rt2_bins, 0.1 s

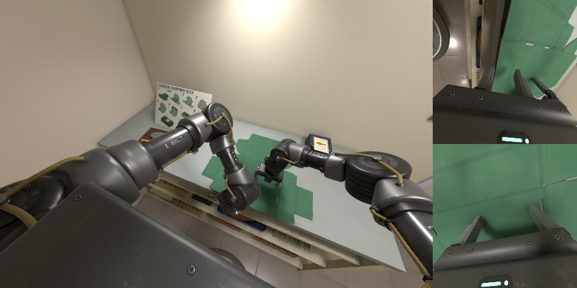R 579 -50 877, 21 0 -98, -1 -100 0, 100. L 412 70 902, 49 0 -87, 87 0 49, 42. Base. Camera 118 33 1574, 62 28 -74, 42 -91 0

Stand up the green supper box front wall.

0 128 128 128 128 128 128 23 137 128 136 128 128 128 161 128 128 128
